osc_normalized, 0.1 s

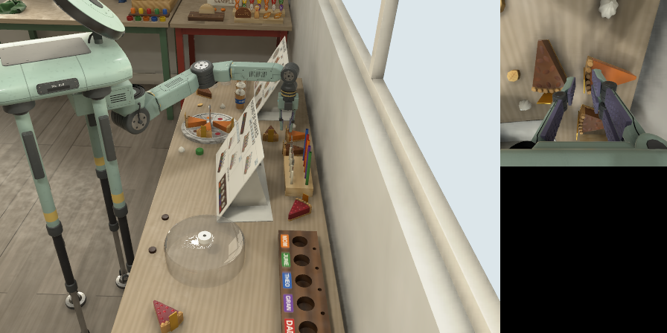R 856 -129 64, 0 0 -100, 86 -52 0, 26. Base. Camera -129 -1572 1045, 40 72 -57, 88 -48 2

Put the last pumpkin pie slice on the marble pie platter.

[0.000, 0.000, -0.007, 0.000, 0.000, 0.000, 0.58, 0.000, 0.000, 0.000]
